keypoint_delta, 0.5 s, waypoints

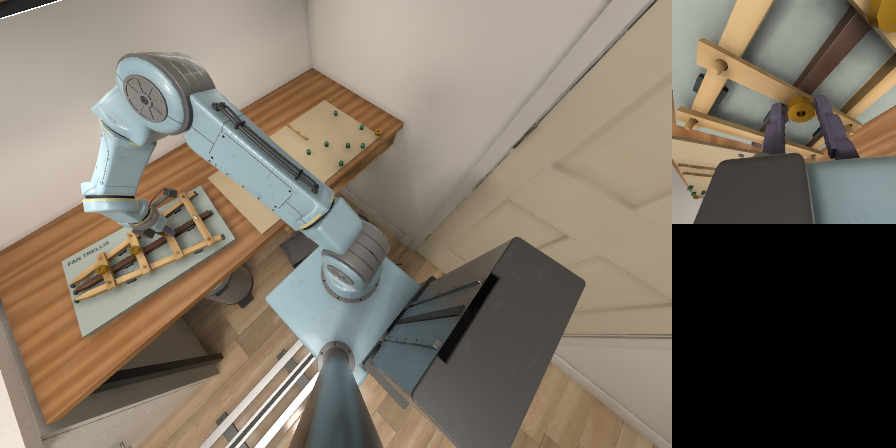R -497 612 269, -1 100 0, -99 -1 14, 31. Base. Camera 1545, 0 90 44, 100 0 0

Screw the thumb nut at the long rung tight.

R498501506467499513530500486 B500500500
